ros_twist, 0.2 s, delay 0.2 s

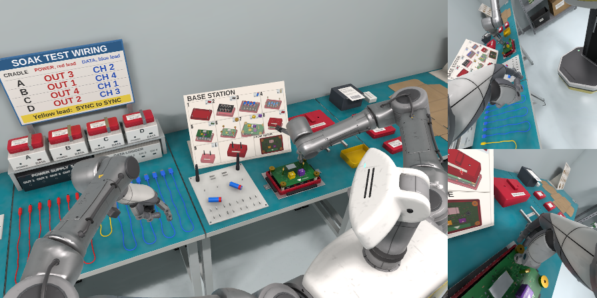R 614 -376 54, 2 2 -100, 22 -98 -1, 26, tips 15 29 135, 25 72 135, 7 71 135, -11 44 71. L 512 322 231, 0 15 -99, -6 99 14, 0, tips 27 -85 102, 31 -119 131, 6 -44 70, -11 -41 63. Base. Camera -113 455 998, 65 -40 -65, -54 -84 -1

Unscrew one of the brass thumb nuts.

right_twist: {linear: {x: -0.002, y: 0.000, z: 0.002}, angular: {x: 0.00, y: 0.00, z: -0.47}}
right_gripper: {position: 0.026}
right_thumb: {thumb_x: 0.000, thumb_y: 0.000, thumb_z: 0.000}
right_index: {index_x: 0.000, index_y: 0.000, index_z: 0.000}
right_middle: {middle_x: 0.000, middle_y: 0.000, middle_z: 0.000}
right_ring: {ring_x: 0.000, ring_y: 0.000, ring_z: 0.000}
left_twist: {linear: {x: 0.000, y: 0.000, z: 0.000}, angular: {x: 0.00, y: 0.00, z: 0.00}}
left_gripper: {position: 0.000}
left_thumb: {thumb_x: 0.000, thumb_y: 0.000, thumb_z: 0.000}
left_index: {index_x: 0.000, index_y: 0.000, index_z: 0.000}
left_middle: {middle_x: 0.000, middle_y: 0.000, middle_z: 0.000}
left_ring: {ring_x: 0.000, ring_y: 0.000, ring_z: 0.000}
cmd_vel: {linear: {x: 0.000, y: 0.000}, angular: {z: 0.00}}
